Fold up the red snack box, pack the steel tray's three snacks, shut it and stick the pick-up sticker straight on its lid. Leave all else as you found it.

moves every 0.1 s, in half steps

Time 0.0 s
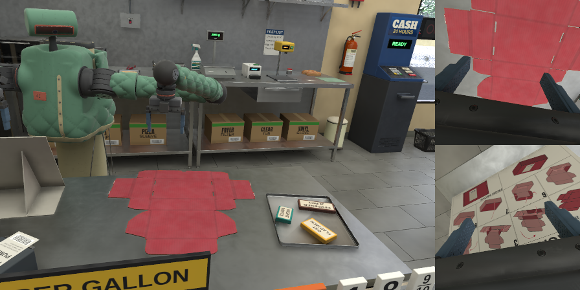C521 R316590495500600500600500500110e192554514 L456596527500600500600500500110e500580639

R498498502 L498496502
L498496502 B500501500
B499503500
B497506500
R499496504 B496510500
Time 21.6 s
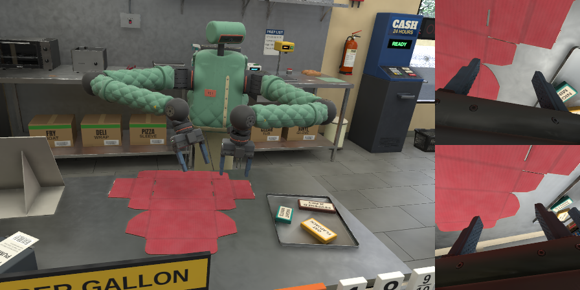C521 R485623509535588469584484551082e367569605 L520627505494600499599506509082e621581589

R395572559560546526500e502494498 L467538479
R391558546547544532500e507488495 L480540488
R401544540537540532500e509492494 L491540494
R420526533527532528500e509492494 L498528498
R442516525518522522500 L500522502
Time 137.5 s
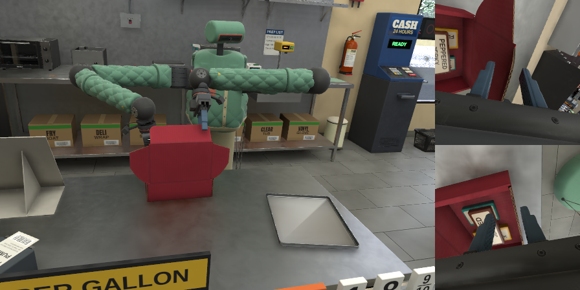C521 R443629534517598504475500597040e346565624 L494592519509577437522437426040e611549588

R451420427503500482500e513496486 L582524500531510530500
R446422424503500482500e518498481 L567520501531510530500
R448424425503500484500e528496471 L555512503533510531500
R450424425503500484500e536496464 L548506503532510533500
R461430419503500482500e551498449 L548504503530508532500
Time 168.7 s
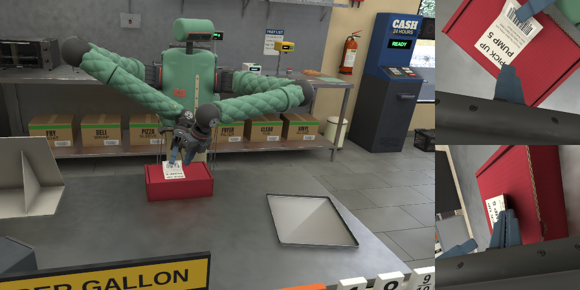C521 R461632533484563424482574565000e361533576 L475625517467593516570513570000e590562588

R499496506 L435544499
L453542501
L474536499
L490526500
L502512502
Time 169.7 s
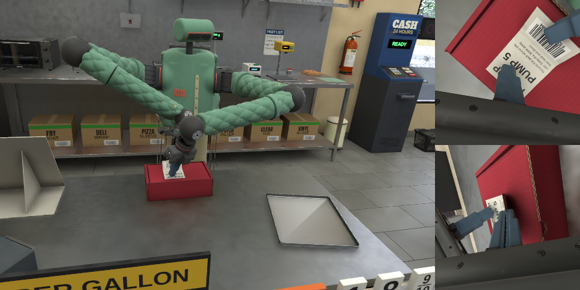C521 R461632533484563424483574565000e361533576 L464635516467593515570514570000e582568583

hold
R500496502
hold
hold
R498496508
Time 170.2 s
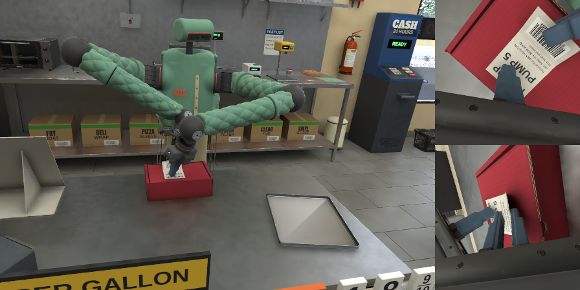C521 R461632533484563424483574565012e361533576 L464635516467593515570514570000e582568583

R495496517
R493494527
R491492537
R488486549e491494504
R484476562e488484510
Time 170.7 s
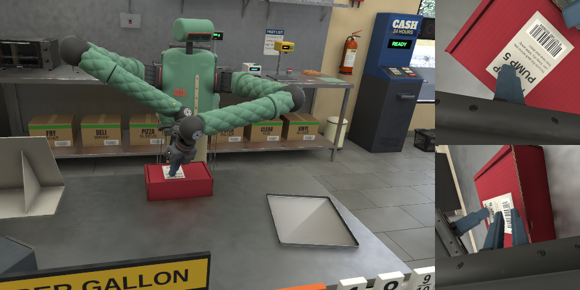C521 R459631540484563424483574565012e359532577 L464635516467593515570514570000e582568583

R484472562e486486509
R488474551e488490508
R492482531500500500500e493494505
hold
hold
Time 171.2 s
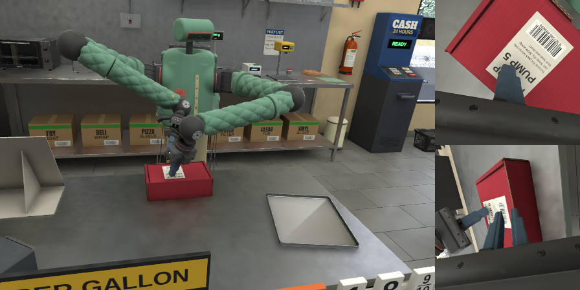C521 R456625552485563424483574564012e357527580 L464635516467593515570514570000e582568583

hold
hold
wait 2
R502498502
hold
R502498500
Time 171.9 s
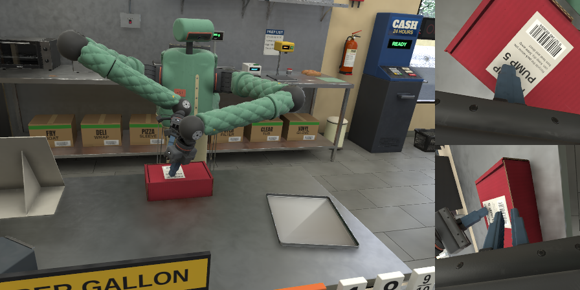C521 R456625552484563424483574565012e357528579 L464635516467593515570514570000e582568583

hold
hold
L500494512
L495484524
R499496504 L489484545e504490503
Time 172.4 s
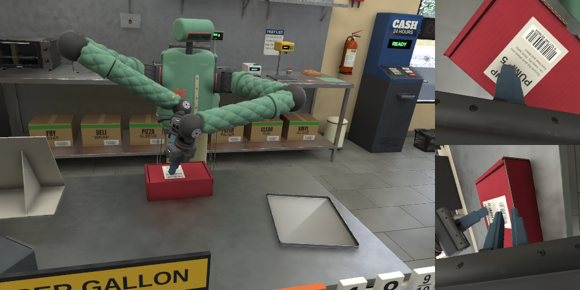C521 R456626552484563424483574565012e357528579 L463634519467593515570513570000e583567584

L487492557e506496503
L492508543
L497518516
L500514502
hold
hold
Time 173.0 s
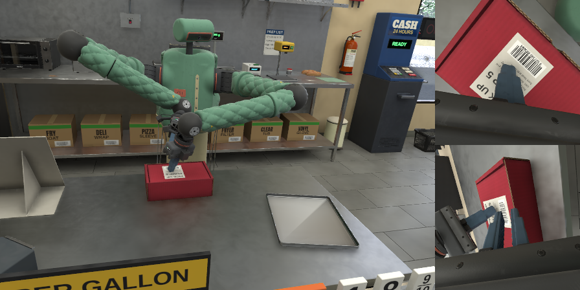C521 R456625552484563424483574565012e357528579 L461635526467593515570514570000e585566585

L500504502
L498494510
L494482519
L488484540
L487492555e500498500
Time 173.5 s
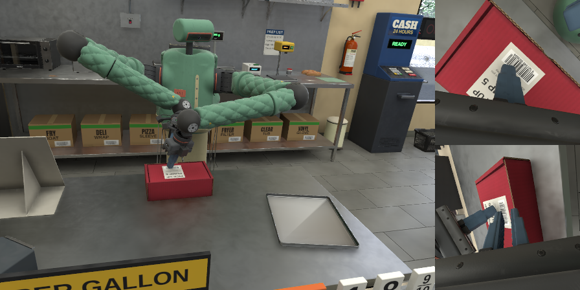C521 R456625552484563424483574565012e357528580 L459634531467593515570513570000e586565586

L492510541
L497518514
L499516504
hold
hold
L500504500
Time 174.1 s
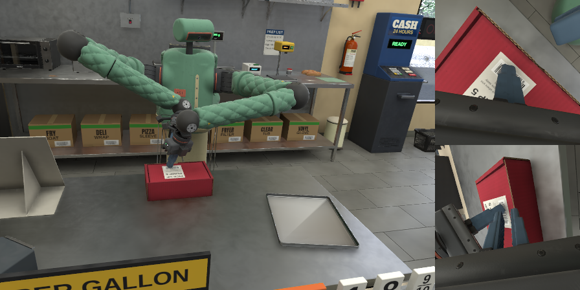C521 R456625552484563424483574565012e357528579 L459635535467593515570514570000e587565586

L500490500
L500474500
L506452499
L510440500e500480502
L512446500e500482502
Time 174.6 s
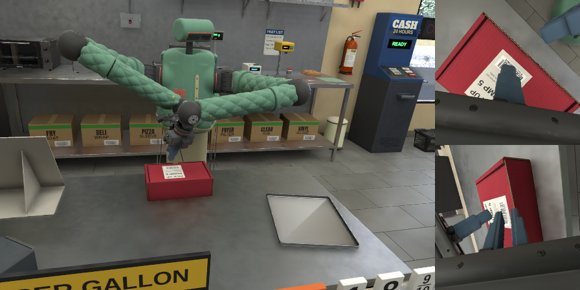C521 R456625552484563424483574565012e357527579 L460627534467593515570514570000e588561587

L510464502e502490502
L506480501e494502497
L502492500
hold
hold
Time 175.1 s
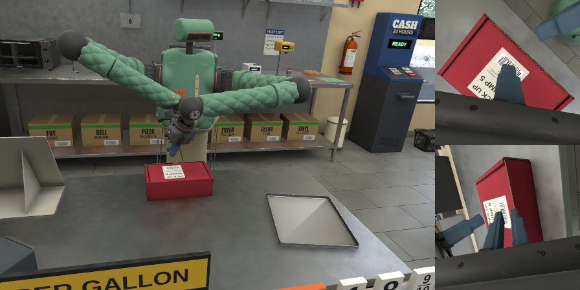C521 R456625552484563424483574565012e357527579 L461623534467593515570513570000e589559588

R500496502500500500540 L515488505500500500540
R500496502500500500540 L535476509500500500540
R502498502500500500540 L557464511500500500540
R502498502500500500531 L573454512500500500540e549492532
L585450515500500500532e555488539
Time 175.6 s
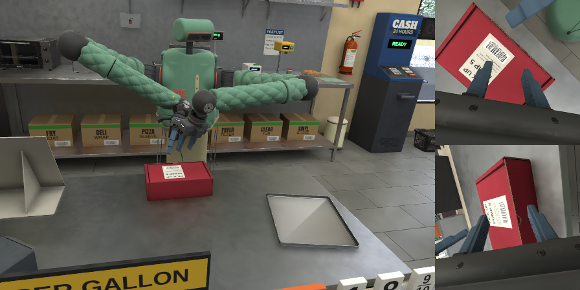C521 R456625552484563424483574565060e357527579 L475615536467593515570514570057e598557594

L589446513e559488544
L585450515e553490543
L575452513e544494537
L557462511
L535476507
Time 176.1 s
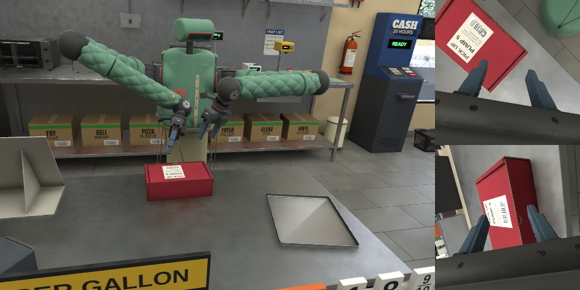C521 R456625552484563424483574565060e357527579 L495603539466593515570514570060e613553607

L518488503
L504494503
hold
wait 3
R497496504 L496498501
hold
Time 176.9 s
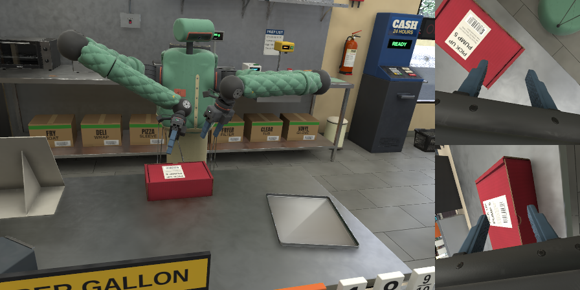C521 R456625552484563424483574565060e357527579 L496603539467593515570513570060e615553608

hold
hold
hold
hold
hold
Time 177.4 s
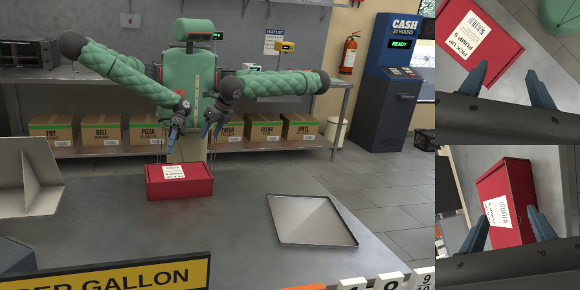C521 R456625552484563424483574565060e357527580 L496603539467593515570513570060e614553608

hold
hold
hold
hold
hold
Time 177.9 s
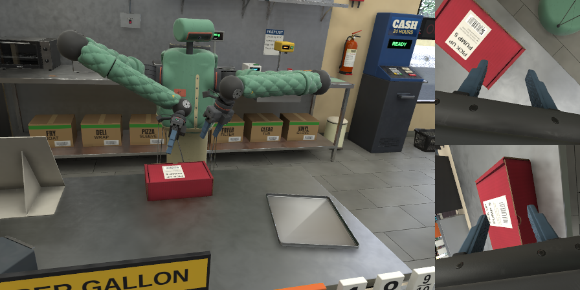C521 R456625552484563424483574565060e357527580 L496603539467593515570513570060e614553608

done
